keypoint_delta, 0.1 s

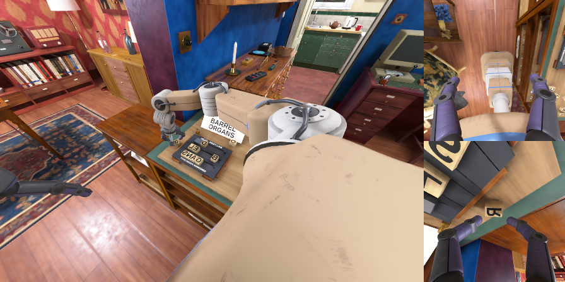R -208 553 564, -8 91 40, -98 0 -19, 44, tips 0 -30 146, 0 31 146. L -294 272 63, 0 100 0, 53 0 85, 126, tips 0 75 146, 0 -74 147. Base. Head -58 45. Camera 611, 0 71 70, 100 0 0

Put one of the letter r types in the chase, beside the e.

R501509498497500498506500501t500502500i500496500 L500500500 B500500500
